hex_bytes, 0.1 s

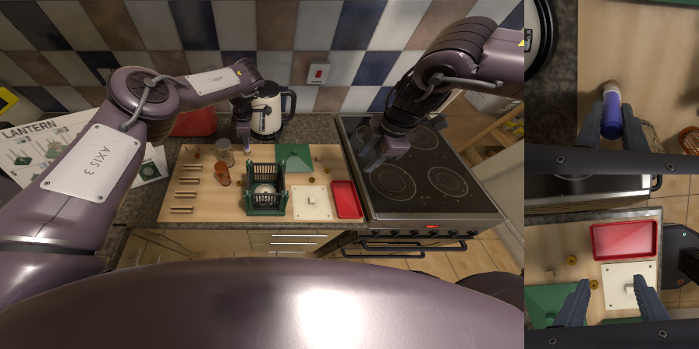R 299 405 306, 0 100 -1, 0 -1 -100, 48. L -67 534 506, 0 100 0, -1 0 -100, 20. Base. Head 0 57. Camera 628, 0 84 54, 100 0 0

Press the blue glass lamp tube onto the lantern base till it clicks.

8008008008008008008F480981B74C800800800E91800800800800800
